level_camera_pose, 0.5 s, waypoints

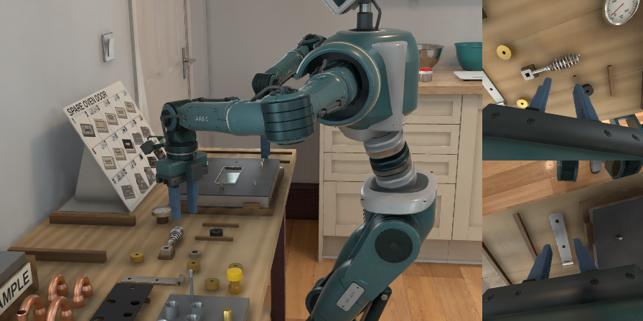R 61 508 1816, -1 100 0, -16 0 -99, 38. L -134 480 1275, 0 100 0, 63 0 77, 38. Base. Camera 558, -1 28 96, 100 2 0
R515627704499600500484500401038 L467620569500600500563500577038 B500500500

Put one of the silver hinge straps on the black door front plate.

R515627704499600501484500401038 L454628524499600501515500599038
